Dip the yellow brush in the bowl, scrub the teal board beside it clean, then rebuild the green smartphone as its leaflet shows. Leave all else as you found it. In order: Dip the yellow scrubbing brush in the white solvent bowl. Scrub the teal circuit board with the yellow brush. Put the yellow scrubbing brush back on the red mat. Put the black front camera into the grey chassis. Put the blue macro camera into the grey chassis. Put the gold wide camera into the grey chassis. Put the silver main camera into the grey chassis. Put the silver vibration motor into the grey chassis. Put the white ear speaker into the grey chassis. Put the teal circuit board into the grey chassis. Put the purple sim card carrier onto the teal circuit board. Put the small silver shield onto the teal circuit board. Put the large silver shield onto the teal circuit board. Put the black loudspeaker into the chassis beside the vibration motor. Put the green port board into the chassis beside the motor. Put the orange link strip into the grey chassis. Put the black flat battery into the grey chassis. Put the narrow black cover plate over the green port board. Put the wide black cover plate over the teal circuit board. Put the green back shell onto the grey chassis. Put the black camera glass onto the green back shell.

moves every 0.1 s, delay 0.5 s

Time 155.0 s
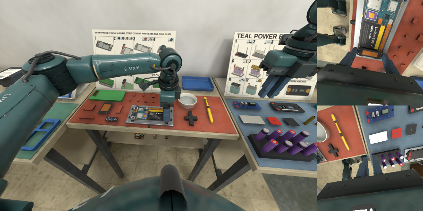C543 R583559319500600498600500492016e624528261 L507590331501600499509501600073e434536313

L500503500
L500504500
L500504500
L500504500
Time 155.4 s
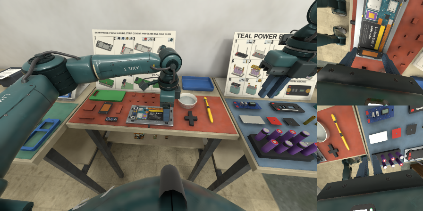C543 R583559319500600498600500492016e624528261 L507590331501600499509501600073e434536313

L500503500
hold
hold
hold
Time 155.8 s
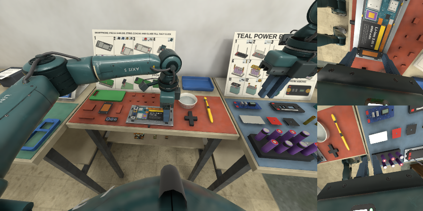C543 R583559319500600498600500492016e624528261 L507591331501600499509501600073e434536313

L499501500
L499500500
L500499500
hold
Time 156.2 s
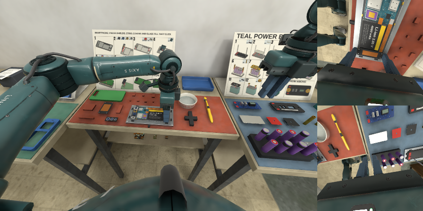C542 R585558325500600499600500494016e627527268 L509591336501600499507501600073e436536316

hold
hold
L500498500
L500495500
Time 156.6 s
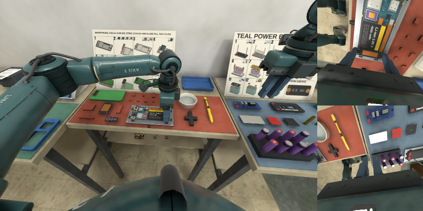C542 R585558325500600498600500494016e627527268 L509591335501600499507501600073e436536316

hold
hold
hold
hold
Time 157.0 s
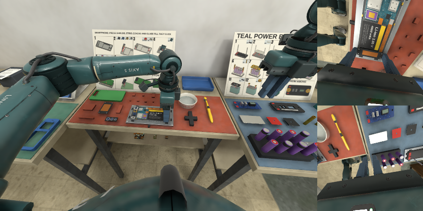C543 R583559319500600498600500492016e624528261 L507591331501600499509501600073e434536313

hold
hold
L500501500
L500503500500500499500
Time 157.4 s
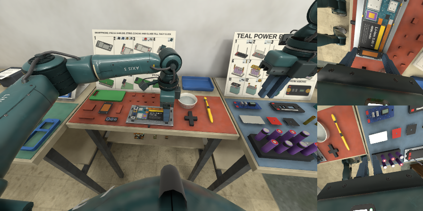C543 R583559319500600498600500492016e624528261 L507590331501600499509501600073e434536313

L500504500
L499504500
L500504500
L500504500
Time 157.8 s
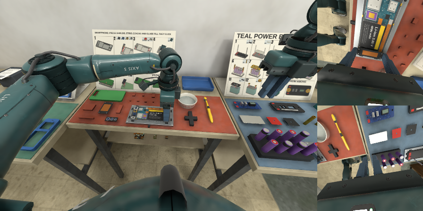C543 R583559319500600498600500492016e624528261 L507590331501600499509501600073e434536313

hold
hold
hold
L500501500
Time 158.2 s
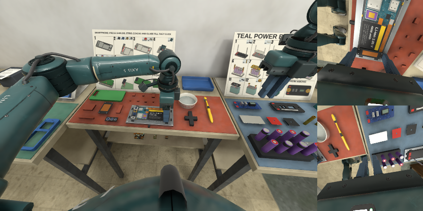C543 R583559319500600498600500492016e624528261 L507592331502600499509501600073e433537313

L500500500
L500499500
hold
hold
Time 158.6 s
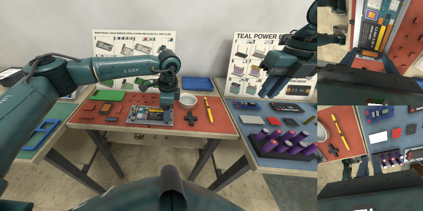C542 R585558325500600499600500494016e627527268 L509591336502600499507501600073e436537316

L500499500500500500504
hold
hold
hold
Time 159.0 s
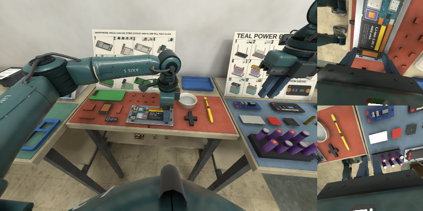C542 R585558325500600498600500494016e627527268 L509591335502600499507501600073e436536316

hold
hold
hold
L495490500500500500508
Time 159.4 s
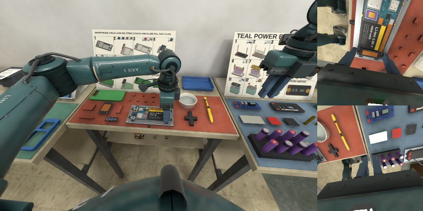C543 R583559319500600498600500492016e624528261 L507591331502600499509501600077e434537313

L489482502
L473485505
L458494508
L448499509
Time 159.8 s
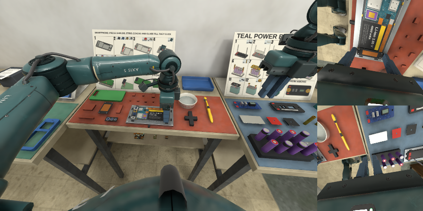C543 R583559319500600498600500492016e624528261 L507591331502600499509501600077e434537313

L447500509
L447501510500500501500
L447500510
L447500510
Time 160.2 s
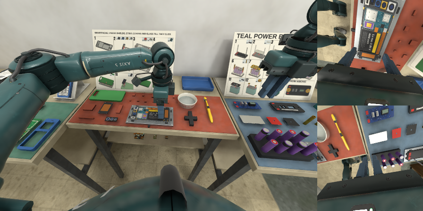C542 R585558325500600498600500494016e627527268 L498586337502600499507501600084e426534314

L447500509
L446500509
L446500509
L450500509
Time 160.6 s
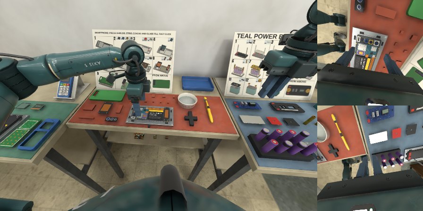C543 R583559319500600498600500492016e624528261 L475586337501600499509501600085e407535305

L456501508e481499483
L469507506e487500488
L482511504500500501500
L492509501
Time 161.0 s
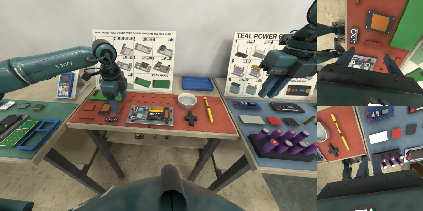C543 R583559319500600498600500492016e624528261 L452586341502600499509500600085e393536296

hold
L500501500
hold
hold
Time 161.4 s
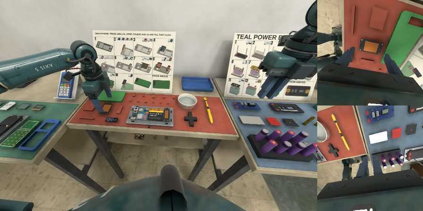C543 R583559319500600499600500492016e624528261 L439590344501600499509501600085e387538290

hold
hold
hold
hold
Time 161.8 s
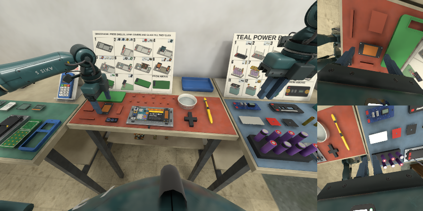C543 R583560319500600498600500492016e624528261 L438591344501600499509501600085e386539290

L500505500500500500495
L500510500
L500513500
L500512500
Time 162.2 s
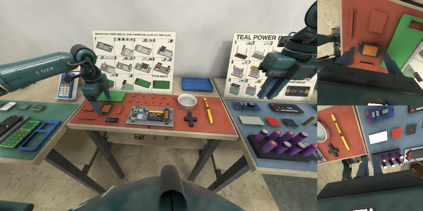C543 R583560319500600498600500492016e624528261 L438591344501600499509501600085e386539290

hold
L500503500500500500494
hold
L500500500500500500497
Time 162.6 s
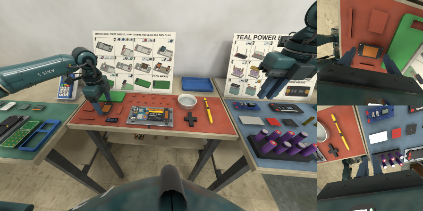C542 R585560325500600498600500494016e627528267 L440594347501600499507501600080e389539292

hold
hold
hold
L501487500
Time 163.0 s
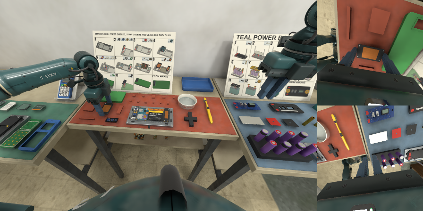C543 R583560319500600498600500492016e624528261 L438596344501600499509501600074e386541290

L505476499
L521477495
L538487491
L549495489
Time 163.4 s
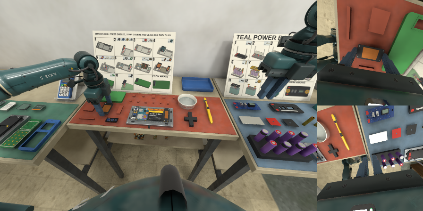C543 R583560319500600498600500492016e624528261 L438596344501600499509501600073e386540290

L554499488
L556500487
L555501487e534495522
L549501488e532497519
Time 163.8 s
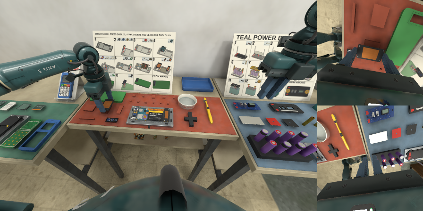C543 R583560319500600498600500492016e624528261 L446588342501600499509501600073e390538293

L541501490e528500515
L528507493e521502510
L515513497
L505510499
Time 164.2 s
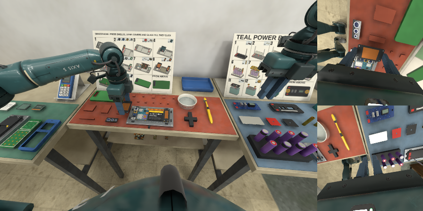C543 R583560319500600498600500492016e624528261 L469588337500600499509501600073e402537303

hold
L500500500
hold
hold
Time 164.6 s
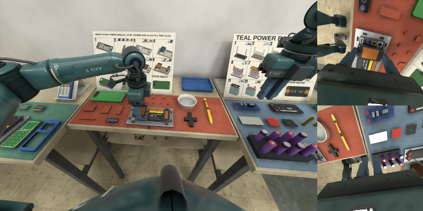C542 R585560325500600498600500494016e627529268 L483591337500600499507501600073e414538309

hold
hold
hold
hold
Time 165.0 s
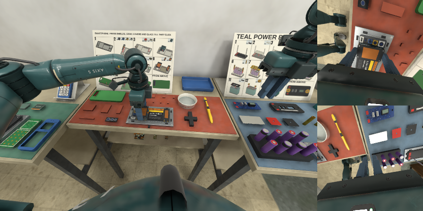C543 R583559319500600498600500492016e624528261 L481591334500600499509501600073e411538307

hold
hold
L500502500
L500503500
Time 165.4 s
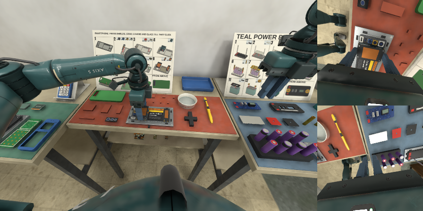C543 R583559319500600498600500492016e624528261 L481591334501600499509501600073e411538307

L500504500
L500504500
L500504500
L500503500
